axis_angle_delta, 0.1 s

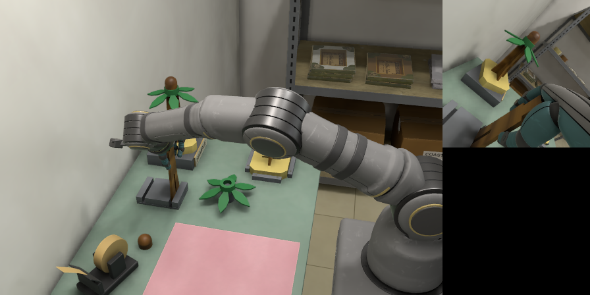R 565 -211 886, 0 -16 -99, -12 -98 16, 30, tips 13 17 105, 18 61 105, 4 60 105. Base. Camera 205 640 1586, 22 -78 -59, -97 -25 -3

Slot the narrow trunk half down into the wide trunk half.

position: 0.0 -0.1 0.7; rotation: -0.01 1.00 0.06 0.1; gripper: 1.5; thumb: 0.1 0.3 0.0; index: 0.0 -0.3 0.0; middle: 0.0 0.0 0.0
base: 0.0 0.0 0.0
